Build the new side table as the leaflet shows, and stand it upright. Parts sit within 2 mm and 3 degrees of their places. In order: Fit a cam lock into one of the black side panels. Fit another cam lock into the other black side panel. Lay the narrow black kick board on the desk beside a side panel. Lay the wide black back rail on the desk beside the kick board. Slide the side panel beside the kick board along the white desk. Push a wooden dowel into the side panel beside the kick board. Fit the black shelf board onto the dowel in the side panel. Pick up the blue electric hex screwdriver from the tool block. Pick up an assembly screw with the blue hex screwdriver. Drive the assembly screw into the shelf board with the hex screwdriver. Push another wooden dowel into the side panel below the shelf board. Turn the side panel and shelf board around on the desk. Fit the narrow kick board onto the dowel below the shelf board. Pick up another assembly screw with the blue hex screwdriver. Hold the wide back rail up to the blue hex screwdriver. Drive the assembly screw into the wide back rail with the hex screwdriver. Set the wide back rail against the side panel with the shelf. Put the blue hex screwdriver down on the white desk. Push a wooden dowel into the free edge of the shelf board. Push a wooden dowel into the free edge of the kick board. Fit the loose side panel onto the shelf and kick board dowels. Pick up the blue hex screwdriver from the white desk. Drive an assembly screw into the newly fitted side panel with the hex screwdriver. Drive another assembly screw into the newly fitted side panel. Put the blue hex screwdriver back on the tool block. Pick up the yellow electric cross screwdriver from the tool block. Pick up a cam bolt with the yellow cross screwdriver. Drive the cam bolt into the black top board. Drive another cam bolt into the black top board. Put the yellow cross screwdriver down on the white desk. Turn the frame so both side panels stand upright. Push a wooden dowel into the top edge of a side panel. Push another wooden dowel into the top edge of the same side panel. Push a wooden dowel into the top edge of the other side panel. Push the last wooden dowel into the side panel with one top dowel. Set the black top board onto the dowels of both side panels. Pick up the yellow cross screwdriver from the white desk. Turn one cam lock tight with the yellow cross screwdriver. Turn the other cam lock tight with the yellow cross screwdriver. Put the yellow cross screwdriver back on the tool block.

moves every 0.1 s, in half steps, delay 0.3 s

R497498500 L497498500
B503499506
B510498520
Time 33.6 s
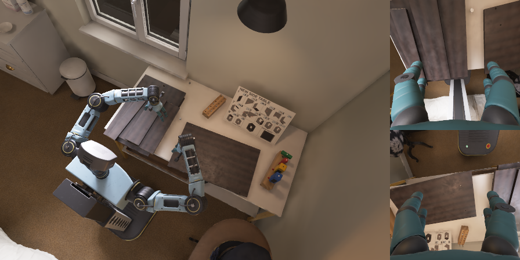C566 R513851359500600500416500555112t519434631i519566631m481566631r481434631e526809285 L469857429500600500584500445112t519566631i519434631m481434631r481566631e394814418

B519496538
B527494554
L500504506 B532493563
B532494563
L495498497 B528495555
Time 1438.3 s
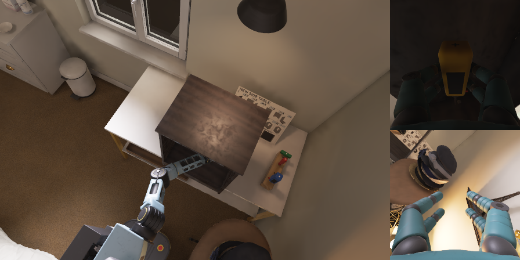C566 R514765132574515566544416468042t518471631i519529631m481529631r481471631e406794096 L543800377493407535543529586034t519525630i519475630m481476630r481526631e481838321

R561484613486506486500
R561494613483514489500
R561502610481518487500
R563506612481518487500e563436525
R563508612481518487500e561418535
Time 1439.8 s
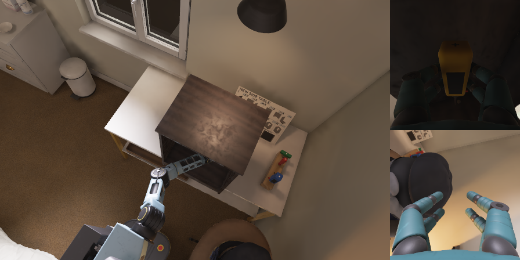C566 R556760202582517554520402499042t518471631i519529631m481529631r481471631e458761117 L543800377493407535543529586034t519525630i519475630m481476630r481526631e481838321

R521502540
R508500516
hold
hold
hold
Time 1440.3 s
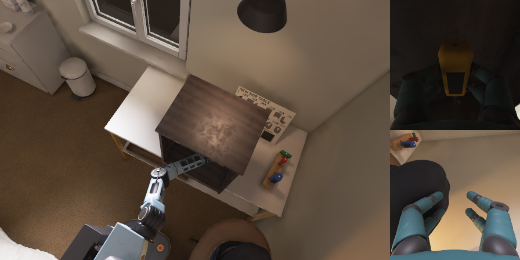C566 R566761220588516545515401507042t518471631i519529631m481529631r481471631e470759134 L544800377493407535543529586034t519525630i519475630m481476630r481526631e481838321

hold
hold
hold
R495496497
hold
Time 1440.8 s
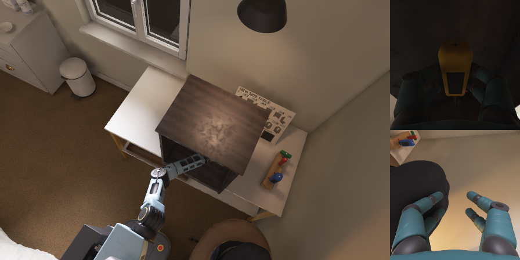C566 R567761220588516544514401507042t518471631i519529631m481529631r481471631e471759135 L543800377493407535543529586034t519525630i519475630m481476630r481526631e481838321

hold
R495498497
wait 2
R496488498
R496478498
R494460500
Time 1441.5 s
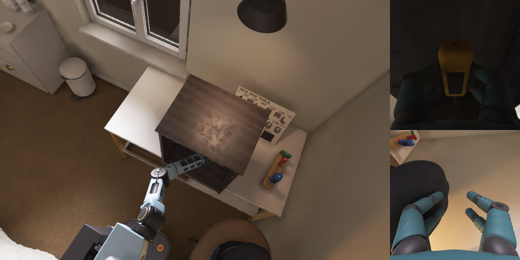C566 R567760220588516544514401507042t518471631i519529631m481529631r481471631e471759135 L543800377493407535543529586034t519525630i519475630m481476630r481526631e481838321

R494450500
R494442500e488470520
R496444498
R495454497
R495466497
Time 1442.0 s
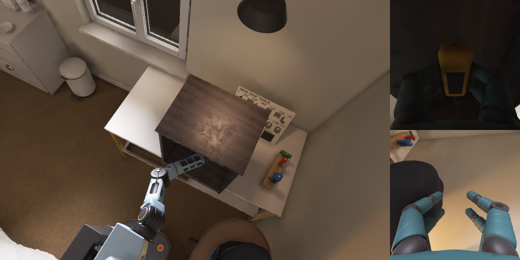C566 R567754220588516544514401507042t518471631i519529631m481529631r481471631e470757136 L543800377493407535543529586034t519525630i519475630m481476630r481526631e481838321

hold
R496490498
hold
hold
hold
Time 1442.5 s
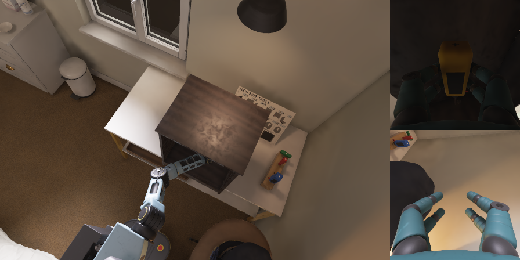C566 R567747220588516544514401507042t518471631i519529631m481529631r481471631e468753138 L543800377493407535543529586034t519525630i519475630m481476630r481526631e481838321

Li499553458m499552458
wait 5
L497496497
L499496496 B500500502
L504496492 B500500503
L507496489 B500501505
L510496487500502500500 B500501506
L513496484500504500500 B500501507
L516496482500506500500 B500501508
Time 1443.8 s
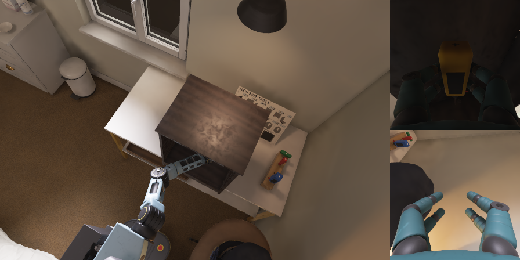C566 R567747221588516545514401507042t518471631i519529631m481529631r481471631e469753139 L543800377492407535543529586034t519525630i519475630m481476630r481526631e481838321

L519494476 B500501510
L522494474501506502500 B500501511
L525496471501506502500 B500502512
L528496468503508500500 B500502513
L533496467502508499500 B500502515
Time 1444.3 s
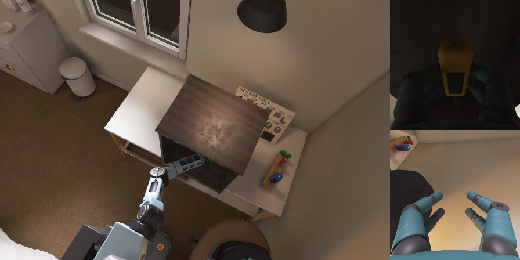C566 R567747225587516547514401507042t518471631i519529631m481529631r481471631e471753140 L543800377492407535542529586034t519525630i519475630m481476630r481526631e480839322

L536496465500508500500 B500502516
L538494461500508500500 B500502517
L539496459500508500500 B500502518
L541496455500510500500 B500503519
L542494454500510500500 B500503520
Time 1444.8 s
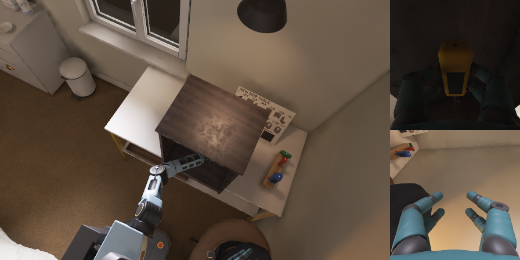C566 R567747233584516551514401508042t518471631i519529631m481529631r481471631e475753143 L543800377492407535542528586034t519525630i519475630m481476630r481526631e479839325

L547496453501510502500 B500503521
L548494452501510502500 B500503522
L550494448501512502500 B500503522
L552496446500512500500 B500503523
L553496445500512500500 B500503523
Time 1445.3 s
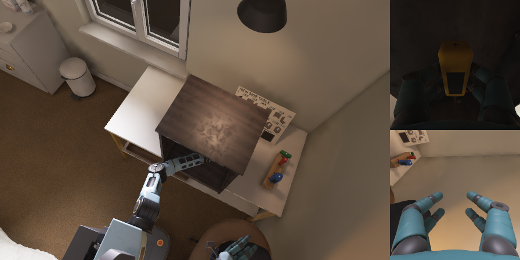C566 R567747244580516557513401509042t518471631i519529631m481529631r481471631e481753147 L542800378492407535542529586034t519525630i519475630m481476630r481526631e477840328

L555496444502512499500 B500503524
L556494442503512500500 B500503525
L558494441501514502500 B500503526
L558494441501514502500 B500503526
L559496440500514500500 B500503526
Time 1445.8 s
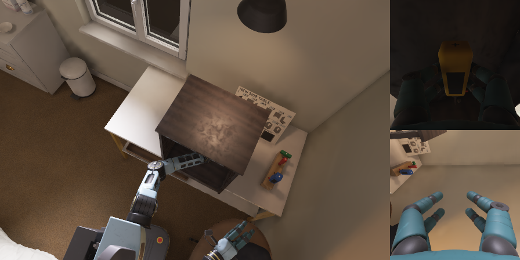C566 R565747256575516564512401510042t518471631i519529631m481529631r481471631e488753153 L542800378492407535542529586034t519525630i519475630m481476630r481526631e476841331

L561496439500512500500 B500504526
L562494437501512502500 B500504526
L561494439501514502500 B500504526
L561494439501514502500 B500503526
L559496437500514500500 B500503527
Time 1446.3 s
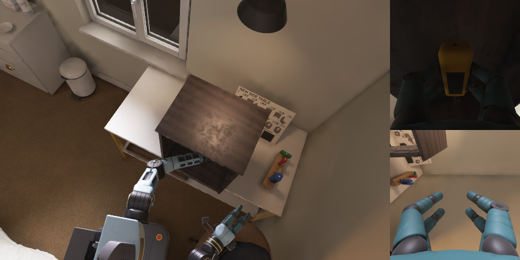C566 R563747270569516571511401511042t518471631i519529631m481529631r481471631e495753160 L542800378492407535542529586034t519525630i519475630m481476630r481526631e474842333

L561496436501514502500 B500503527
L559496437501514502500 B500504526
L559496440501514502500 B500504525
L559496440500514500500 B500503525
L558496441500512500500 B500503526
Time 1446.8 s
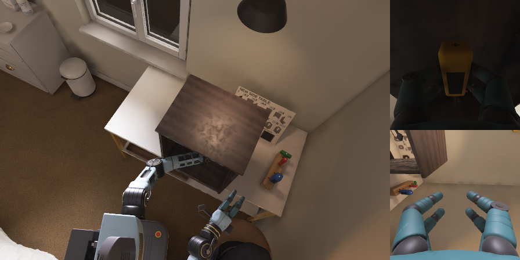C566 R558747283562516577510401512042t518471631i519529631m481529631r481471631e502753168 L542800378492407535542529586034t519525630i519475630m481476630r481526631e474843335

L556494440502512499500 B500503525
L555494441503512500500 B500503524
L555494444501512502500 B500503523
L553496445501512502500 B500503523
L552496446501512502500 B500503522
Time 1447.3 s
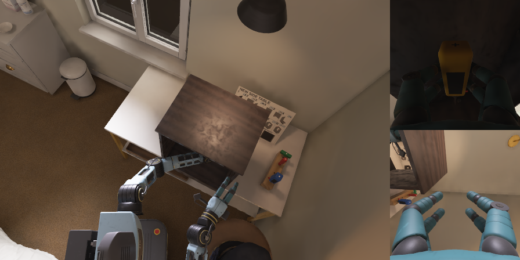C566 R553747296555516582509401513042t518471631i519529631m481529631r481471631e507753176 L542800378492407535542529586034t519525630i519475630m481476630r481526631e473844336

L550496448500512500500 B500503522
L549494449500510500500 B500503521
L545494451500510500500 B500502520
L542494454501510502500 B500502518
L541494455501510502500 B500502517
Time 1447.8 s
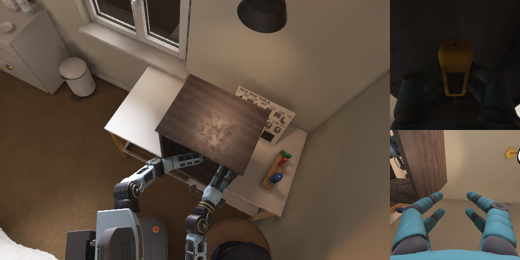C566 R548747307548516586508401514042t518471631i519529631m481529631r481471631e512753183 L542800378492407535542529586034t519525630i519475630m481476630r481526631e473844336

L538494458501510502500e538500476 B500503516
L536496462500508500500 B500502516
L533496465500508500500 B501502515
L530496467 B501502513
L528496468501506502500 B500502512
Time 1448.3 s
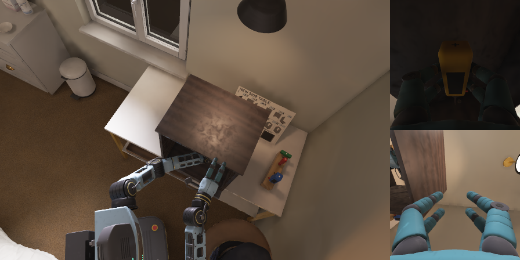C566 R543747314543516589507401514042t518471631i519529631m481529631r481471631e515753190 L543800377493407535542528586034t519525630i519475630m481476630r481526631e474843335

L524496472501506502500 B499501511
L519494476 B500501510
L516494476500504500500 B500501508
L516494482500504500500 B500501506
L513496484 B500501505
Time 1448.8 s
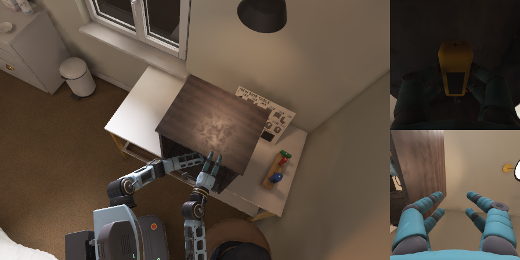C566 R539747321539516591506401514042t518471631i519529631m481529631r481471631e516753194 L543800377493406535542529586034t519525630i519475630m481476630r481526631e474843334

L508496485 B500501504
L504496489500502500500 B500500503
L501494492
hold
hold
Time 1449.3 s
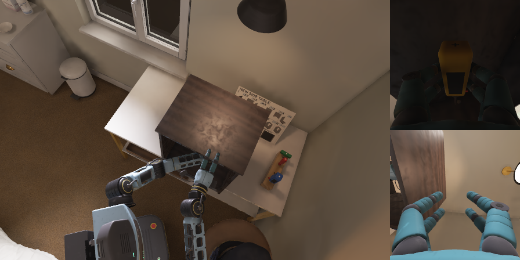C566 R537747323537516592506401514042t518471631i519529631m481529631r481471631e517753197 L544800377493407535542529586034t519525630i519475630m481476630r481526631e475842334

L497496497
hold
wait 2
R493518498 L495492504
R490540501502500499500 L495490509
R487564503 L494486515
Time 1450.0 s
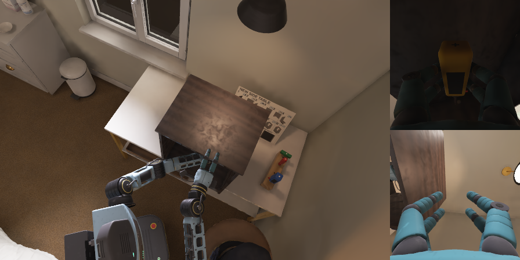C566 R537747323537516592506401514042t518471631i519529631m481529631r481471631e517753197 L544800377493407535543529586034t519525630i519475630m481476630r481526631e475842334

R485574507502498499500 L494486518503500500500
R484580508504498499500 L494486518
R482580507e527548511 L494488518503498500500
R482582507e526550512 L494488518
R484580506502498499500e524550514 L493486516
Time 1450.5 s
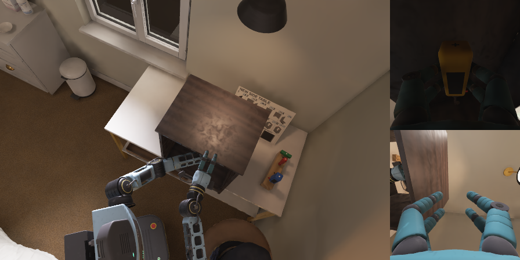C566 R536755324537515592505401514042t518471631i519529631m481529631r481471631e520756197 L543799379493406535543529586034t519525630i519475630m481476630r481526631e475841335

R485572504502498499500e523550515 L493488511
R488560505e519546513
R491550505e513538513
R495542504e510534512
R498536504e507528512
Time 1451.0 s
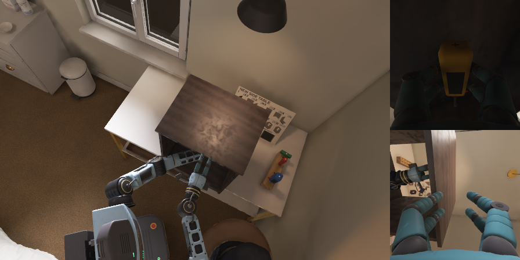C566 R533772326536513592505401512042t518471631i519529631m481529631r481471631e525766199 L543797383493406533542528586034t519525630i519475630m481476630r481526631e476839336

R500532503e506526510
R500522500e504518507
R499512498e503510503
Re501504502
hold
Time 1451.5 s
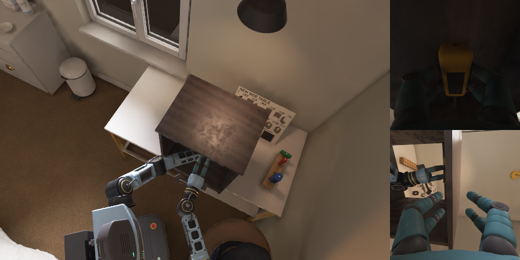C566 R533781328536513593504401512042t518471631i519529631m481529631r481471631e528773202 L543797384493406534542528586034t519525630i519475630m481476630r481526631e476839336

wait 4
L496494495
hold
hold
L495494497
hold
hold
hold
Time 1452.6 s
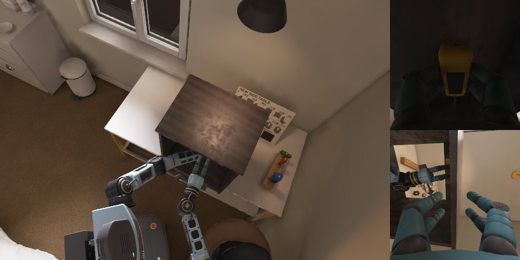C566 R533783328536513593504401512042t518471631i519529631m481529631r481471631e528774202 L543797383493406534542528586034t519525630i519475630m481476630r481526631e475839336

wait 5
R501500504503500500500t500505500i500495500m500495500r500504500 L495494497
R504502515 L492492499
R508502522t500505500i500495500m500495500r500504500 L488492502
R509502526t500504500i500495500m500496500r500504500 L487492503
R509502526t500501500i500499500m500499500r500501500 L487492503
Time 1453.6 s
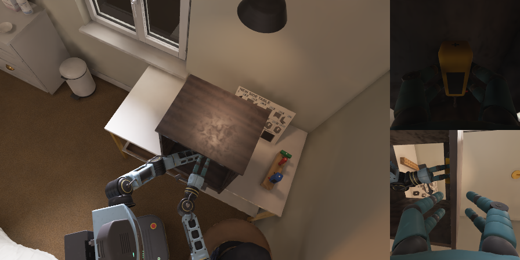C566 R533783329535512593505401511037t518473631i519527631m481527631r481473631e528774202 L542797384493406534542528586034t519525630i519475630m481476630r481526631e475839337

R508504525t500510497i500485496m500485496r500515496 L487492500
R509504524t500501500i500499500m500498500r500502500 L489492499
R508502522t500509498i500487496m500487496r500513497e489502527
R506500516t500497502i500505502m500505502r500496502e491500521
Rt500497501e493498514
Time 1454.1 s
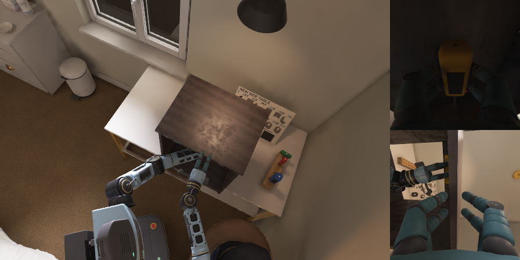C566 R535784335535512593505401511019t518482630i519517630m481517630r481482629e527776207 L540796385493406534542528586034t519525630i519475630m481476630r481526631e473840338

Rt500495501i500508502m500508502r500493502
Ri500504501m500504501r500497501
R498498494r500499500
hold
Rt500505500i500494500m500494500r500506500
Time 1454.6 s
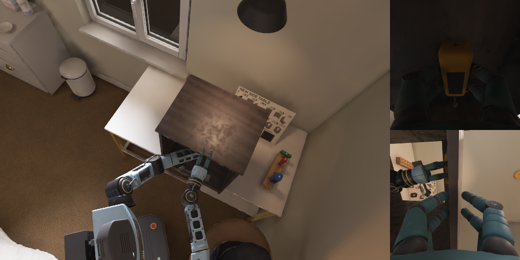C566 R537784338535512593505401511025t518479631i519520631m481520631r481479631e525776210 L540796385493406534542528586034t519525630i519475630m481476630r481526631e472840338

hold
Rt500505500i500494500m500494500
Rt500505500i500494500m500494500r500506500
Rt500505500i500494500m500494500r500506500
Rt501500500i500494500m500497500r500501500 Lt499461479i499553457m499552457r499445459
Rt500515493i500477488m500477488r500523488
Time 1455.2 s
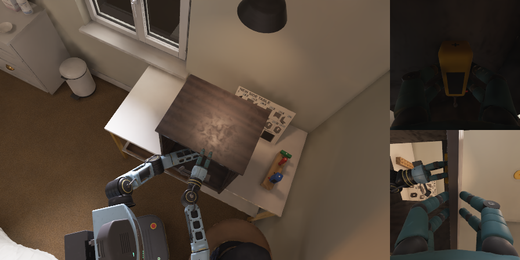C566 R537784338535512593505401511015t518484631i519515631m481515631r481484631e525776210 L540796385493406534542528586034t519525630i519475630m481476630r481526631e472840338

Rt500529482i500459469m500458469r500542469
Rt500538471i500451449m500451449r500550449
Ri500452450m500452451
Rr500549450
Rt500536473
R495498494500500500500
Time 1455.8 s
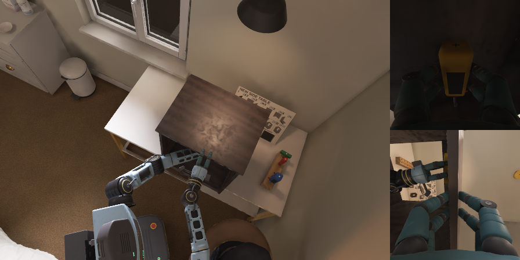C566 R537784338536512593505401511008t518487630i519511631m481511631r481487631e525777210 L540796385493406534542528586034t518526630i519475630m481476630r481526631e472840338

hold
hold
hold
L496494495
hold
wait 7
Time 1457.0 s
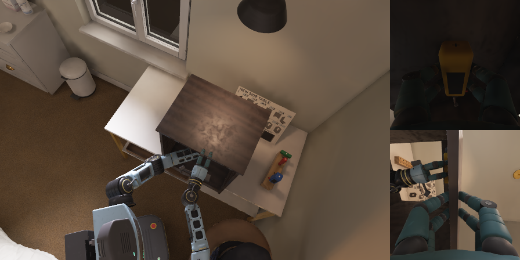C566 R537784338536511593504401510008t518487630i519511631m481511631r481487631e526777211 L540796385493406534542528586034t518526630i519475630m481476630r481526631e472840338

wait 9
Li499553457m499552457r499446459
Li499553457m499552457r499446459
Li499553457m499552457r499446459
Lt501460479i499553457m499552457r499446459
Li499553457m499552457r499446459
Li499553457m499552457r499445459
L498494491t499461479i499553457m499552457r499445459
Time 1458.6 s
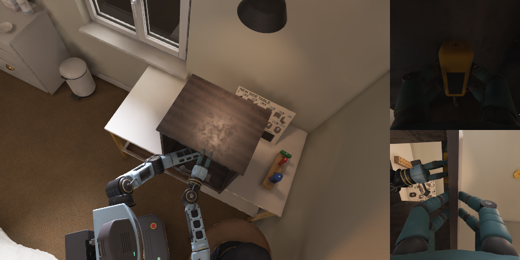C566 R537784339536511593504401510008t518487630i519511631m481511631r481487631e525777211 L540796385493406534542528586034t518526630i519475630m481476630r481526631e472840338

L502494490i499553457m499552457r499445459
L507494486i499553457m499552457r499445459
L510492487i499553457m499552457r499445459
L508492488i499553457m499552457r499445459
L507494489i499553457m499552457r499445459
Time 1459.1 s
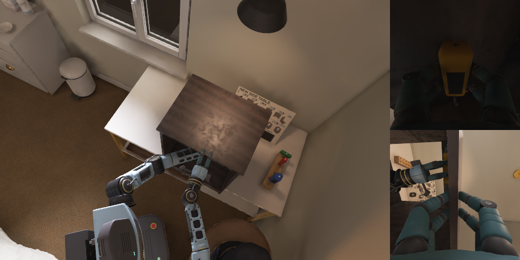C566 R537784339536511593504401510008t518487630i519511631m481511631r481487631e525777211 L541796385493406534542528586034t519526630i519475630m481476630r481526631e473840338

Li499553457m499552457r499445459
L498494491i499553457m499552457r499445459
Li499553457m499552457r499445459
Li499553457m499552457r499445459
Li499553457m499552457r499445459
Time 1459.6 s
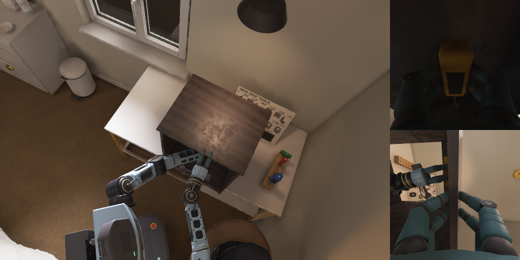C566 R537784339536511592504401510008t518487630i519511631m481511631r481487631e525777211 L543796384493406534542528586034t519526630i519475630m481476630r481526631e476839337

Li499553457m499552457r499445459
Li499553457m499552457r499445459
Li499553457m499552457r499445459
L492492494i499553457m499552457r499445459
L491492492i499553457m499552457r499445459
Rt500536474i500453449 Li499553457m499552457r499445459
Li499553457m499552457r499445459
Li499553457m499552457r498445459
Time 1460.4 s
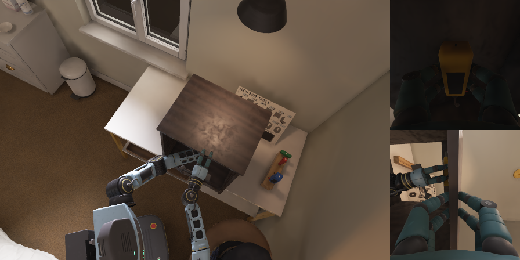C566 R538784339537511592504401510008t518487630i519511631m481511631r481487631e525777211 L543796384493406534542528586034t519526630i519475630m481476630r481526631e475839337

Li499553457m499552457r498445459
Li499553457m499552457r498445459
Li499553457m499552457r498445459
Li499553457m499552457r498445459
Li499553456m499552456r498445459
Li499553456m499552456r498445459
Li499553456m499552456r498445459
Li499553457m499552457r498445459
Li499553456m499552456r498445459
Li498553456m499552456r498445459
Li498553456m498552456r498445459
Li498553456m498552456r498445459
Li498553456m498552456r498445459
Li498553456m498552456r498445459
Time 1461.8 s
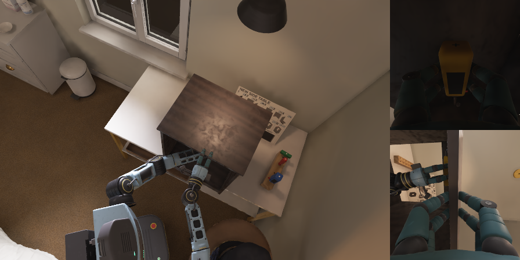C566 R538784339537511592504401510008t518487630i519511631m481511631r481487631e525777211 L543796383493406534542528586034t519526630i519475630m481476630r481526631e475839337

Li498553456m498552456r498445459
Li498553456m498552456r498445459
Li498553456m498552456r498445459
Li498553456m498552456r498445459
Li498553456m498552456r498445459
Li498553456m498552456r498445459
Li498553456m498552456r498445459
Li498553456m498552456r498445459
Li498553456m498552456r498445459
Li498553456m498552456r498445459
Li498553456m498552456r498445459
Li498553456m498552456r498445459
Li498553456m498552456r498445459
Li498553456m498552456r498445459
Li498553456m498552456r498445459
Li498553456m498552456r498445459
Li498553456m498552456r498445459
Li498553456m498552456r498445459
Li498553456m498552456r498445459
Li498553456m498552456r498445459
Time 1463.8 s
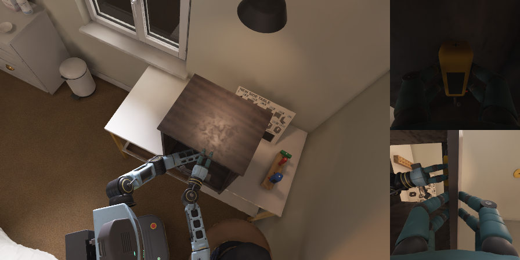C566 R538784339537511592504401510008t518487630i519511631m481511631r481487631e525777211 L543796383493406534542528586034t519526630i519475630m481476630r481526631e475839337

Li498553456m498552456r498445459
Rt500535475i500453448 Li498553456m498552456r498445459
Li498553456m498552456r498445459
Li498553456m498552456r498445459
Li498553456m498552456r498445459
Li498553456m498552456r498445459
Li498553456m498552456r498445459
Li498553456m498552456r498445459
Li498553456m498552456r498445459
Li498553456m498552456r498445459
Li498553456m498552456r498445459
Li498553456m498552456r498445459
R495496494500500500500 Li498553456m498552456r498445459
Li498553456m498552456r498445459
Li498553456m498552456r498445459
Li498553456m498552456r498445459
R496498495500500500500 Li498553456m498552456r498445459
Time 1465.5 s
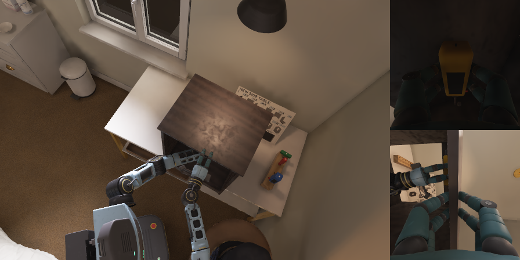C566 R538784339538511592505401510008t518487630i519511631m481511631r481487631e525777211 L543796383493406534542528586034t519526630i519475630m481476630r481526631e475839337

Li498553456m498552456r498445459
Li498553456m498552456r498445459
L496494495i498553456m498552456r498445459
Rt500531480i500456458m500456462r500546459 Li498553456m498552456r498445459
Rt500514494i500477487m500478488r500524488 L500494494i498553456m498552456r498445459
Rt500499500i500501500m500501500r500499500 L502494493i498553456m498552456r498445459
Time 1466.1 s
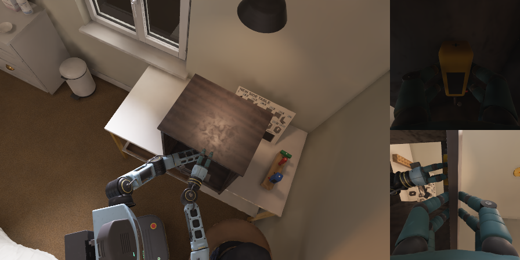C566 R538784339539511592505401510007t518487630i519511631m481511631r481487631e525777212 L543796383493406534542528586034t519526630i519475630m481476630r481526631e475839337

Rt500497500i500503500m500503500r500497500 L506496492i498553456m498552456r498445459
Rt500496500i500504500m500504500r500496500 L506496492i498553456m498552456r498445459
Rt500489500i500513500m500512500r500489500 L505496493i498553456m498552456r498445459
Rm500512500 Li498553456m498552456r498445459
Rt500495500i500508500m500508500r500493500 Li498553456m498552456r498445459
Rr500498500 Li498553456m498552456r498445459
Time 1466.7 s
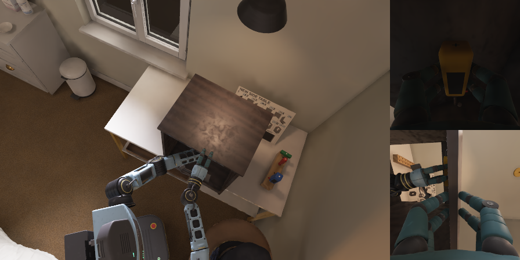C566 R538784339538511592505401510015t518483630i519514631m481514631r481484631e525777212 L544796382493406534542528586034t519526630i519475630m481476630r481526631e476839336

Li498553456m498552456r498445459
Li498553456m498552456r498445459
Lt500461480i498553456m498552456r498445459
Li498553456m498552456r498445459
Li498553456m498552456r498445459
Li498553456m498552456r498445459
L497496497i498553456m498552456r498445459
Li498553456m498552456r498445459
Li498553456m498552456r498445459
L497496497i498553456m498552456r498445459
Li498553456m498552456r498445459
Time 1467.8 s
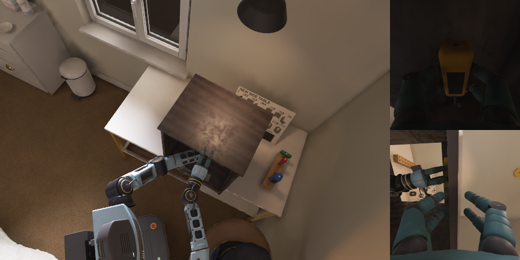C566 R538784339538511592505401510034t518475631i519525631m481525631r481475631e525777211 L545796382493406534542528586034t519526630i519475630m481476630r481526631e477838336

Li498553456m498552456r497445459
Li498553456m498552456r497445459
R496498495t500501500i500496499m500497499r500504499 L497496497500502500500i498553456m498552456r497445459
R492498494500498500500t500514496i500477492m500478493r500523492 L497496500500504500500i498553456m498552456r497445459
R488500495502496499500t500503500i500495499m500495499r500506499 L498496504500506500500i498553456m498552456r497445459
R488500495t500517494i500475489m500475489r500525489 L498496507500508500500i498553456m498552456r497445459
R487500497t500496502i500509503m500508503r500493502 L495496507i498553456m498552456r497445459
R490498498500502497500i500510504m500510504r500491503 L494496505i498553456m498552456r497445459
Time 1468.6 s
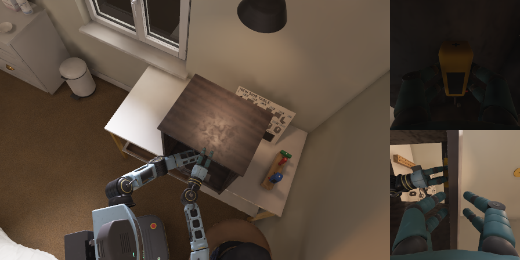C566 R537784339538511592505401510024t518479630i519519630m481519630r481481630e525777211 L545796383493406534543528586034t519526630i519475630m481476630r481526631e477838336

R489498499t500492503i500512504m500512504r500489503 L490494503501502502500i498553456m498552456r497445459
R493498498502502499500t500497501i500505501m500505501r500495501 L488494502i498553456m498552456r497445459
Ri500501500m500501500r500499500 L488496502i498553456m498552456r497445459
R499498496i500498499m500498499r500502500 Li498553456m498552456r497445459
Li498553456m498552456r497445459
